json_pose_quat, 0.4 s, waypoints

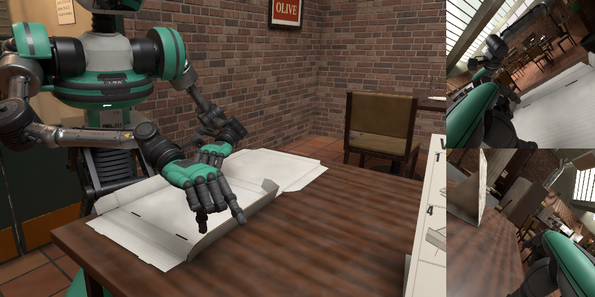R 737 -11 894, 52 9 -85, 84 14 53, 71, tips 15 -13 123, 15 102 125, 6 44 74, -10 40 66, -21 39 59. L 474 98 842, 28 -47 -84, -44 71 -55, 49, tips 15 -3 125, 15 -90 126, 6 -44 74, -10 -40 66, -22 -39 59. Base. Camera 1142 -277 1182, -79 53 -30, 56 83 0
{"right": {"position": [0.737, -0.011, 0.894], "rotation": [0.177, 0.619, 0.735, 0.211], "gripper": 0.071, "thumb": [0.015, -0.013, 0.123], "index": [0.015, 0.102, 0.125], "middle": [0.006, 0.044, 0.074], "ring": [-0.010, 0.040, 0.066], "little": [-0.021, 0.039, 0.059]}, "left": {"position": [0.474, 0.098, 0.842], "rotation": [0.077, -0.259, 0.923, -0.275], "gripper": 0.049, "thumb": [0.015, -0.003, 0.125], "index": [0.015, -0.090, 0.126], "middle": [0.006, -0.044, 0.074], "ring": [-0.010, -0.040, 0.066], "little": [-0.022, -0.039, 0.059]}, "base": [0.000, 0.000, 0.000]}

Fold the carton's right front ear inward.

{"right": {"position": [0.736, -0.011, 0.889], "rotation": [0.179, 0.619, 0.735, 0.212], "thumb": [0.016, -0.013, 0.123], "index": [0.015, 0.106, 0.124], "little": [-0.021, 0.039, 0.060]}, "left": {"position": [0.473, 0.098, 0.840], "thumb": [0.014, -0.003, 0.125]}}
